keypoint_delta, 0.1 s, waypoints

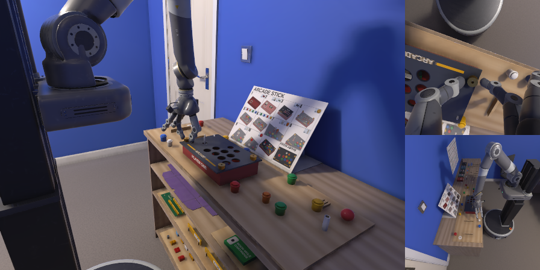R -64 381 964, 0 100 0, -72 0 70, 33, tips 0 -29 176, 30 122 159, 0 27 178, -30 124 157. Base. Camera 477, 0 36 93, 100 -1 0

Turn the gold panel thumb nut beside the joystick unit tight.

R501500499509500534488499467t500500500i500502498m500499500r500500500 B500500500
